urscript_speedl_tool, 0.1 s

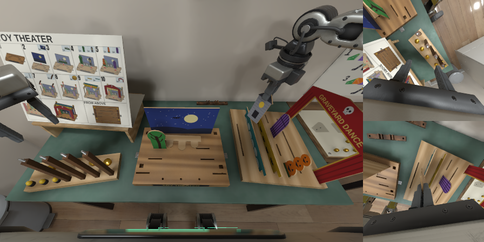R 296 312 352, 1 100 0, 87 0 49, 3. L -330 246 175, 0 100 0, -71 0 -71, 60. Base. Head 0 52. Camera 532, 0 79 61, 100 0 0

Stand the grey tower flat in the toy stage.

speedl(in_tool([0.046, -0.226, 0.001, -0.03, 0.01, -1.07]), a=5) # right
rq_move(255) # right
speedl(in_tool([0.000, 0.000, 0.000, 0.00, 0.00, 0.00]), a=5) # left
rq_move(117) # left
set_base([0.000, 0.000, 0.00])
set_head([0.00, 0.00])
